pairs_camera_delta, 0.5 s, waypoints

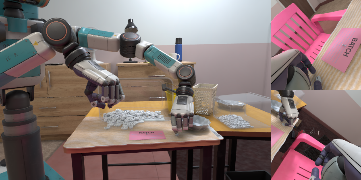R -77 53 505, 2 99 17, 98 1 -20, 0, tips 17 38 104, 19 58 104, 7 37 87, -9 32 78, -18 33 70. L 152 155 689, 3 98 18, 37 -18 91, 5, tips 18 -30 104, 18 -65 105, 6 -36 87, -9 -32 78, -18 -32 71. Camera 285, -2 -99 -17

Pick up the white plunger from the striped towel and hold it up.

R: position x=+0 y=+0 z=+0 grip=+1 thumb thumb_x=+0 thumb_y=+0 thumb_z=+0 index index_x=+0 index_y=+0 index_z=-1 middle middle_x=+0 middle_y=+0 middle_z=+0 ring ring_x=+0 ring_y=+0 ring_z=+0 little little_x=+0 little_y=+0 little_z=+0 | L: position x=-1 y=+4 z=+1 rotation rx=+0.1 ry=+5.7 rz=+1.1 grip=-1 thumb thumb_x=+0 thumb_y=+0 thumb_z=+0 index index_x=+0 index_y=+0 index_z=+0 middle middle_x=+0 middle_y=+1 middle_z=+0 ring ring_x=-1 ring_y=+1 ring_z=-1 little little_x=+0 little_y=+0 little_z=+0
